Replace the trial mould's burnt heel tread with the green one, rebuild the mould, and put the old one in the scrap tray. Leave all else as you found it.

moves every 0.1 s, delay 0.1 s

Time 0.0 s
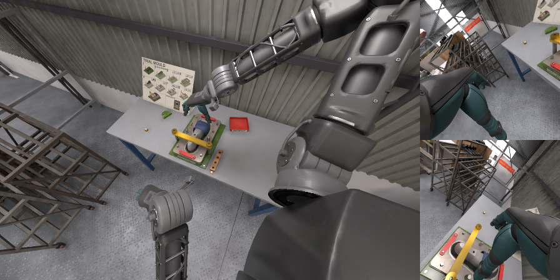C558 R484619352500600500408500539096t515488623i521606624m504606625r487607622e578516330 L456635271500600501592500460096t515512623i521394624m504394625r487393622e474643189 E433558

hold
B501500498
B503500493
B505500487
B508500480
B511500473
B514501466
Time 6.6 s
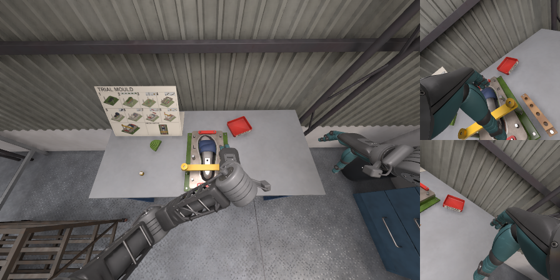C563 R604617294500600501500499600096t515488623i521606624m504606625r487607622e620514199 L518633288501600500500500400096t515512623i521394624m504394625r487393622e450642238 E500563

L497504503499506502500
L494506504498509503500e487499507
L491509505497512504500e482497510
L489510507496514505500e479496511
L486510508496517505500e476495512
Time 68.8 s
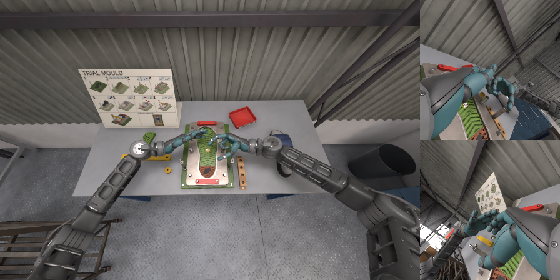C563 R505636305414518452451500587060t515509624i523584626m506585625r490540566e619609244 L487635304588517455454500411029t562401577i526360600m504353609r481361604e391634224 E500563

Lt502503502i497541514m500532513r502520512
Lt502504504i497553506m500552507r503546515
Lt504504503i498543496m500550499r504556505
Li499521494r503544494
Lt502501500i500508496m500511496
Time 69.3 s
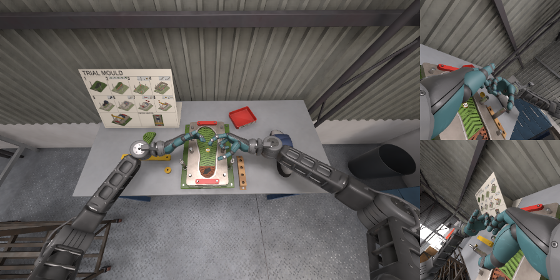C563 R505636305414518452451500587060t515509624i523584626m506585625r490540566e619609244 L487635304588517455454500411000t563402578i523412609m504402618r485399614e391634224 E500563

Lt500501501m500505496
hold
Rt505502500i501504500
Rt531518499i502519497m500512501r500499506
Rt551542486i502535491m500536498r499507531
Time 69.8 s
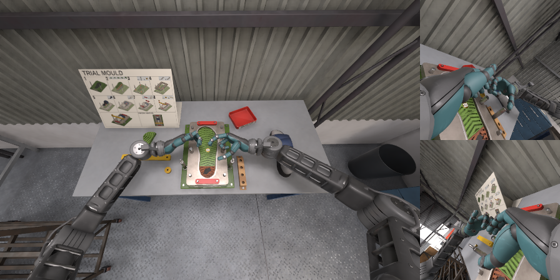C563 R505636305414518452451500587060t517510625i524586626m506585625r490540567e619609244 L487635304588517455454500411000t564404580i523419605m504416611r487421606e391634224 E500563

Rt550564468i502546480m499550491r495547553
Rt521573455i502540476m498549481r493598529
Rt490560459i501525481m498534479r494592505
Rt481534477
Rt486513493i500500499m500507494r499514490
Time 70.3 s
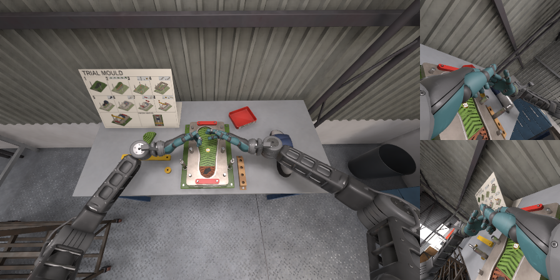C563 R505636305414518452451500587032t565597578i527641600m505647608r483632609e619609244 L487635304588517455454500411000t564404580i523419605m504416611r487421606e391634224 E500563

Rt497501500i499483511m500492506r500499500
Rt504497503i497459514m500467516r502481509
Rt503496504i497450506m500446511r503459509
Rt505495502i498458495m500449501r503451500
Rt503496502i499479493m500468494r502460493
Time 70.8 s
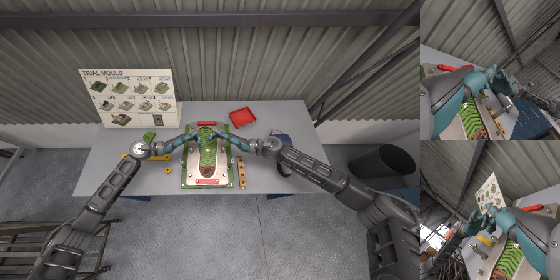C563 R505636305414518452451500587000t560600578i524595612m505608619r485608614e619609244 L487635304588517455454500411000t564404580i523419605m504416611r487421606e391634224 E500563

Rt505497501i500492496m500487496r501480492
Rt503498501i500497498m500493496
Rt501499501
R500503500i500493495m500491493r500493495 L500503500i500506495m500507495r500506495
R500509500t499500500i500492495m500491494r500492495 L500509500t499499500i499508495m500508495r500508495
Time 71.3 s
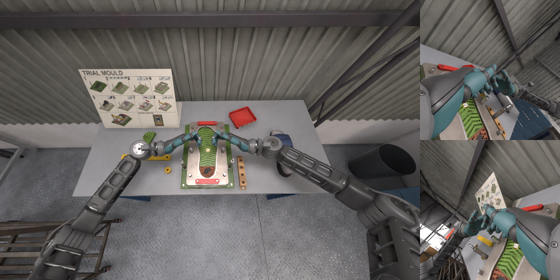C563 R505636305414518452451500587000t564596579i523581605m505584611r487578606e619609244 L487635304588517455454500411000t564404580i523420605m504416611r487421605e391634224 E500563

R500513500t498501500i499492495m500491494r501492495e495512495 L500513500500501500500t498499499i499509495m500509494r500508495
R500515499t497501500i499492496m500491495r501492496e494516493 L500515501i499508496m500509495r500508496
R499516499t496502499i499491494m500490494r501492495e493516492 L500516501t499500500i500509494m500510494r501508495
R500518500i500492495m500491494r500492495e491517492 L500519500t496498499i500508494m500509494r501508495
R500519500t503498500i500499501m500499501r500499500e490517492 L500519499t502501500i500500501m500501501r500502500
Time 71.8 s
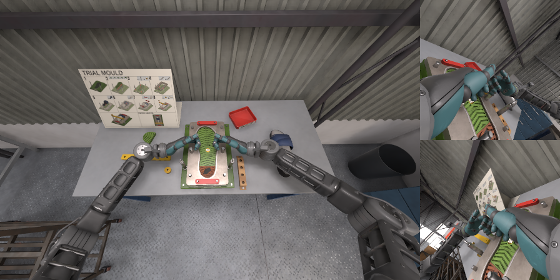C563 R505643305414518452452500587000t560598579i522567596m505569601r488565597e616615241 L487643304587517454454500411000t562403579i522434596m505431601r488435597e393636223 E500563

R500518500m500503503e491516492 L500519499
R500515500i500503503e492514493 L500516500
R500512501e493511495 L500512500r500499501
R500508500 L500508500
hold
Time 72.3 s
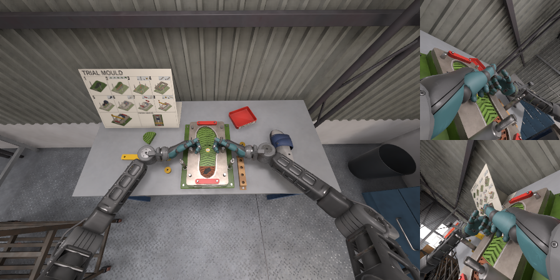C563 R505652305414518452452500587000t564596579i522568598m505570603r488565598e612623238 L487651304587517454454500411000t564404579i522432598m504431603r487436598e396638222 E500563

hold
Ri500490489m500488488r500489488 Li500510489m500511487
Ri500483476m500480473r500482474 Li500517476m501519473
Ri500486481m501484480r501485480 Li500514481m501515480r500502498
Rt500501500i500499498m500499498r500499498 Lt499500500i500501498m500501498r500503498
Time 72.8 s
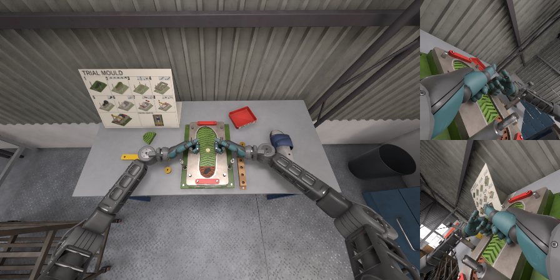C563 R505652305414518452451500587000t564596579i522554582m505554585r488551581e611623237 L487651304587517455454500411000t564404579i522445582m505445585r488435598e396638222 E500563

Rt498501500i500499498m500499498r500499498 Lt497499500i500501498m500501498r500504497
Rt496502500i500499497m500499496r500499497 Lt496498500r500504496
Rt495502499i500498496m500498496r500499497 Lt495497499i500501497m500501497r500504496
Rt494503499i500499496m500499496r500499496 Lt495497499i500501497m500501497r500504496
Rt495502499i500499496m500499495r500499496 Lt496498499i500501497m500501497r500504496
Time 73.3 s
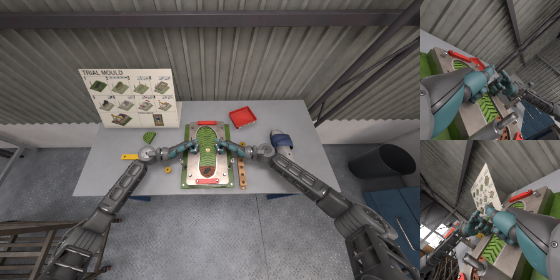C563 R505652305414518452452500587000t560598579i522552577m505552580r488548577e611623237 L487651304587517454454500411000t560402579i522448578m505448581r488441593e396638222 E500563

Rt496502499i500499495 Lt497499499m500501496r500504496
Ri500499495m500499494r500499495 Li500501496m500501496r500504495
Rt498501500i500499495m500499494r500499495 Lt498500500i500501496m500501495r500504495
Ri500500495m500499494r500499495 Li500501495m500501495r500504494
Ri500500495m500500494r500500495 Li500500495m500501494r501504494
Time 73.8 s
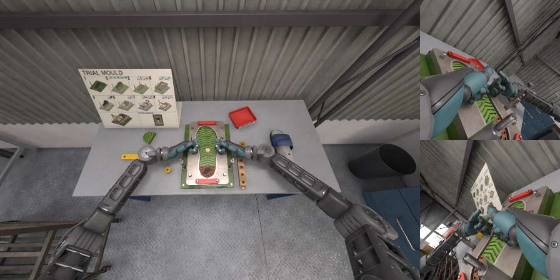C563 R504652304414518452452500587000t555600578i522551569m505549573r488546570e611623237 L487651304587517455454502411000t555400578i522449572m505450577r487446586e396638222 E500563

Ri501500495m500500494r499500495 Li500500495m500501494r500503494
Ri501500495m500500494r499500495 Li500500495m500500494r500503494
Ri501501495m500500494r500500495 Lt499499500i501500496m500500494r500502495
Ri500501495m500501494r500500495 Li501500496r500502494
Ri500501495m500501494 Li500499497m500499495r500502495
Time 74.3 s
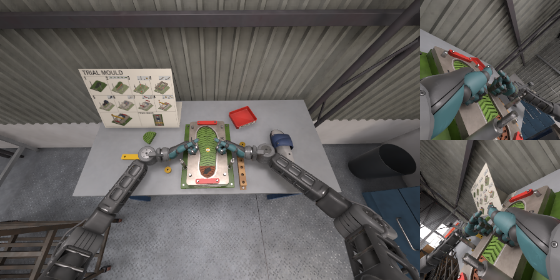C563 R504652304414517452451500587000t554600578i523550562m505547565r488546565e611623237 L487652304587517455454500411000t554400578i523449564m505452568r488451577e396638222 E500563

Ri500501495m500501494r500500495 Li500499495m500499494r500502495
Ri500501495m500502495 Lt501500500r500501495
R503499502i500502495m500502495r500501495 Li500499495m500499495r500501495
Ri500502496m500502495 Li500499495m500499495r500501495
Rm500502495r500501495 Lm500499495r500501495
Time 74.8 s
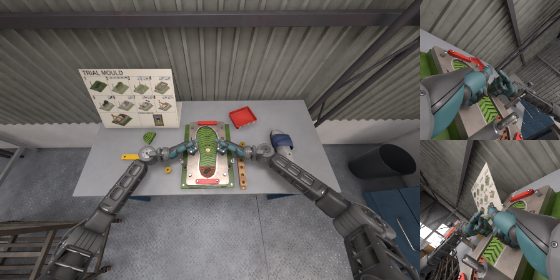C563 R504652304414517452451500587000t554600578i523548557m505546560r488546562e611624238 L487652304587517454454500411000t555400578i523451560m505452563r488454571e397638222 E500563

Rm500502495 Li501498495m500498495r500500495
Rm500502495 Li501498496m500498495r500500495
Rr500501496 Lm500498495r500500495
Rm500502495r499501496 Lr500500495
Rr499501496 Lm500498495r500500495
